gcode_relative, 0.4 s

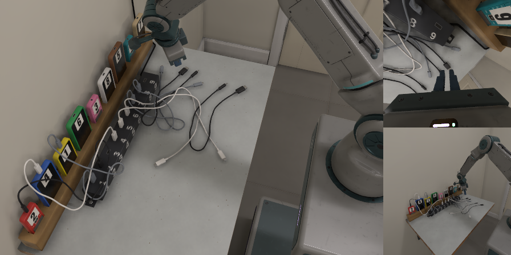R 583 -242 77, -5 -31 -95, 64 -74 21, 10. Base. Camera 281 528 891, 18 -55 -81, -95 -31 -1

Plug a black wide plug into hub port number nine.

G91 G1 X-3.6 Y-9.2 Z-6.1 A-6.0 B9.9 C7.8 S18.3
